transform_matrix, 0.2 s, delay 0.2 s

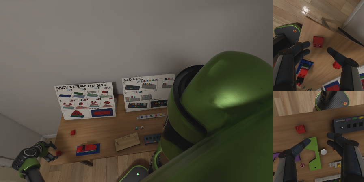R 122 -499 946, -14 22 -96, 62 78 8, 44, tips 0 -31 145, 12 30 146, -12 30 147. L 590 226 910, -6 -15 -99, 97 -25 -2, 45, tips 0 32 145, 12 -30 147, -12 -31 147. Base. Camera 89 -51 1814, 45 -42 -79, -68 -74 0
right matrix: -0.768 0.624 -0.144 0.122 0.590 0.777 0.220 -0.499 0.249 0.084 -0.965 0.946; gripper: 0.044; thumb: 0.000 -0.031 0.145; index: 0.012 0.030 0.146; middle: -0.012 0.030 0.147
left matrix: 0.245 0.968 -0.063 0.590 0.956 -0.251 -0.151 0.226 -0.162 -0.024 -0.987 0.910; gripper: 0.045; thumb: 0.000 0.032 0.145; index: 0.012 -0.030 0.147; middle: -0.012 -0.031 0.147
base: 0.000 0.000 0.000

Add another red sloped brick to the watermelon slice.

right matrix: -0.801 0.507 -0.317 0.058 0.457 0.861 0.222 -0.529 0.386 0.032 -0.922 0.917; thumb: 0.000 -0.032 0.145; index: 0.012 0.029 0.146
left matrix: 0.246 0.967 -0.067 0.590 0.956 -0.254 -0.145 0.226 -0.157 -0.028 -0.987 0.908
